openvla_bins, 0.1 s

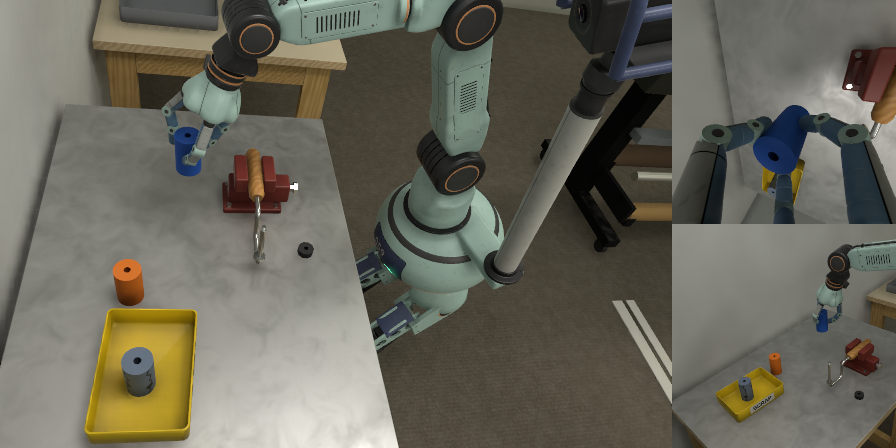R -254 -134 908, -52 61 59, 82 55 15, 37, tips 0 -24 146, 24 14 146, -25 14 146. Base. Camera 828, 20 -65 -73

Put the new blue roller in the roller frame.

143 137 124 129 124 124 40 128 128 128 128 128 128 128 128 128 128 128 128
